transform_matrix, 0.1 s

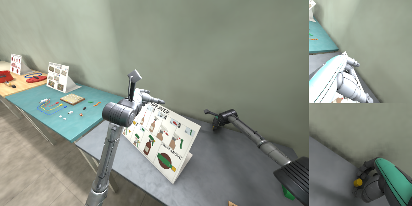R 651 -379 881, 0 0 -100, 91 -42 0, 32, tips 15 23 125, 23 71 125, 6 71 126, -10 40 66, -22 39 59. L 502 36 1204, 59 -71 -39, -77 -64 0, 63, tips 14 6 125, 15 -100 126, 6 -43 74, -10 -40 66, -21 -39 60. Base. Camera 100 6 1444, 82 6 -56, 7 -100 0
right matrix: 0.423 0.906 0.002 0.651 0.906 -0.423 0.000 -0.379 0.001 0.002 -1.000 0.881; gripper: 0.032; thumb: 0.015 0.023 0.125; index: 0.023 0.071 0.125; middle: 0.006 0.071 0.126; ring: -0.010 0.040 0.066; little: -0.022 0.039 0.059
left matrix: 0.248 -0.769 0.589 0.502 -0.300 -0.639 -0.708 0.036 0.921 -0.001 -0.389 1.204; gripper: 0.063; thumb: 0.014 0.006 0.125; index: 0.015 -0.100 0.126; middle: 0.006 -0.043 0.074; ring: -0.010 -0.040 0.066; little: -0.021 -0.039 0.060
base: 0.000 0.000 0.000

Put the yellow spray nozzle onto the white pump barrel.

right matrix: 0.423 0.906 0.002 0.650 0.906 -0.423 -0.001 -0.379 0.000 0.002 -1.000 0.881; gripper: 0.030; thumb: 0.015 0.026 0.125; index: 0.023 0.069 0.125; middle: 0.006 0.068 0.126; little: -0.021 0.039 0.059
left thumb: 0.014 0.005 0.125
